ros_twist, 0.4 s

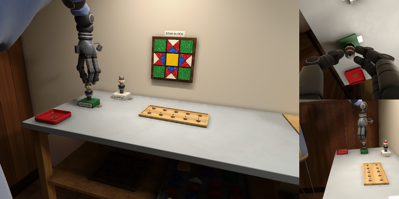R 622 336 125, -1 0 -100, -5 -100 0, 26, tips 0 -25 176, 15 23 178, -15 23 178. Camera 105 -457 331, 74 60 -31, 64 -77 3

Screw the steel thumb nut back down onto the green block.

twist: {linear: {x: -0.004, y: -0.001, z: 0.000}, angular: {x: 0.00, y: 0.00, z: 1.59}}
gripper: {position: 0.026}
thumb: {thumb_x: 0.000, thumb_y: 0.000, thumb_z: 0.000}
index: {index_x: 0.000, index_y: 0.000, index_z: 0.000}
middle: {middle_x: 0.000, middle_y: 0.000, middle_z: 0.000}
